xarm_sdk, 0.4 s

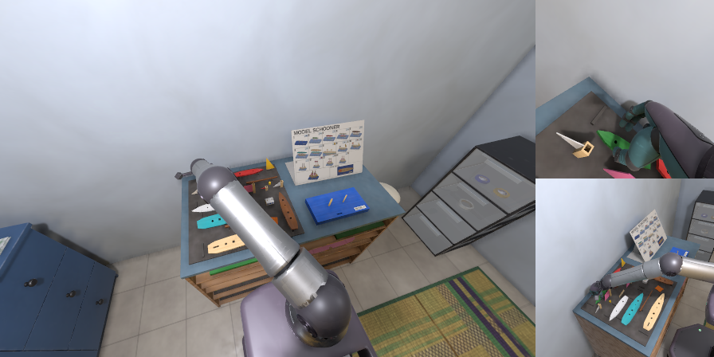R 768 257 54, 4 -7 -100, 100 8 3, 35, tips 15 22 125, 24 72 125, 6 72 125, -10 40 66, -22 39 60. Base. Head -16 47. Camera 37 134 811, 64 -19 -74, -27 -96 1
arm.set_servo_cartesian([768.5, 257.4, 54.4, 178.2, 4.3, 94.5])
arm.set_gripper_position(313)
arm.move_thumb(14.9, 21.8, 124.5)
arm.move_index(23.6, 72.2, 125.0)
arm.move_middle(6.4, 72.1, 125.2)
arm.move_ring(-9.6, 40.2, 66.3)
arm.move_little(-21.7, 38.9, 59.9)
base.move(0.0, 0.0, 0.0)
head.move(-15.9, 47.4)

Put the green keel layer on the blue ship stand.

arm.set_servo_cartesian([768.4, 258.1, 28.3, 178.7, 3.6, 95.1])
arm.set_gripper_position(311)
arm.move_thumb(15.2, 22.1, 124.5)
arm.move_index(23.7, 72.5, 125.2)
arm.move_middle(6.5, 72.2, 125.3)
arm.move_ring(-9.7, 40.0, 66.4)
arm.move_little(-20.6, 39.1, 59.2)
base.move(0.0, 0.1, 0.0)
